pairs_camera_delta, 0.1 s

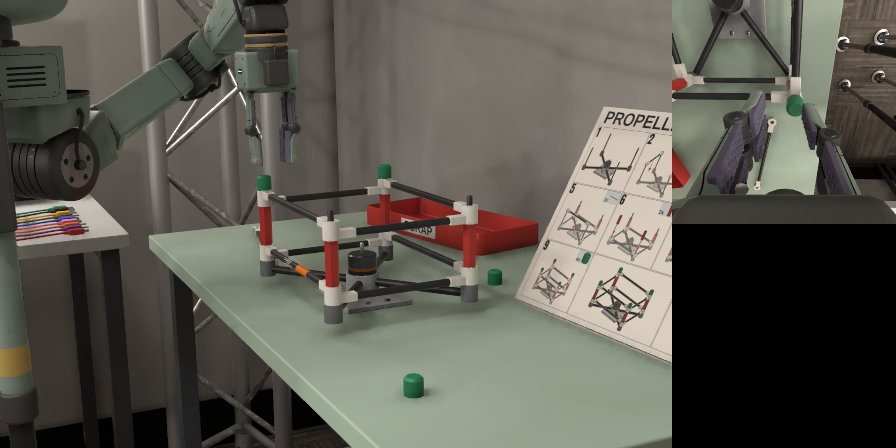R -94 -108 1395, 4 98 21, -92 12 -37, 36. Base. Camera 389, -3 -98 -21

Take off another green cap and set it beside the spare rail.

position x=-15 y=+5 z=+1 rotation rx=-0.2 ry=-0.2 rz=+0.7 | base forward=+0 left=+0 turn_left=+0.0
